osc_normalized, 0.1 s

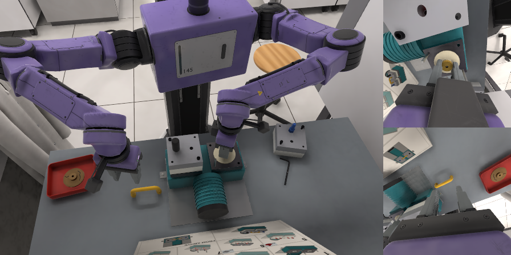R 437 -319 180, 0 0 -100, -44 -90 0, 44. L 409 -30 122, 0 0 -100, -82 58 0, 26. Base. Camera 770 -243 807, -56 17 -81, 30 95 -1

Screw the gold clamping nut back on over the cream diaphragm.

[0.000, 0.000, 0.000, 0.000, 0.000, 0.000, 0.06, -0.004, -0.002, -0.001, 0.000, -0.003, -0.357, 1.00, 0.000, 0.000, 0.000]
